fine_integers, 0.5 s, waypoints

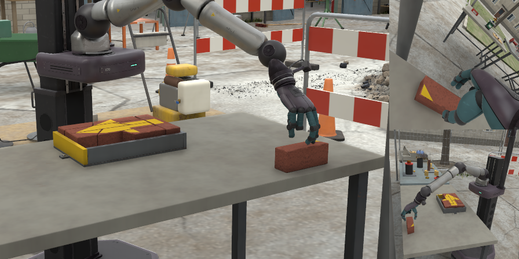R 826 24 886, 0 -1 -100, 95 -32 0, 57, tips 15 10 125, 23 83 126, 7 83 125, -10 40 66, -22 39 59. Base. Camera 1632 -1463 1340, -60 76 -25, 79 62 0
82576,2384,88627,25519,18240,-80,5729,1495,1044,12469,2335,8268,12557,662,8280,12537,-969,4014,6569,-2157,3921,5946,0,0,0

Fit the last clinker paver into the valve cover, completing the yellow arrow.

82692,2648,86195,25572,18286,-27,5726,1505,1014,12471,2334,8285,12558,662,8297,12540,-974,4011,6555,-2135,3918,5921,-5,-3,1
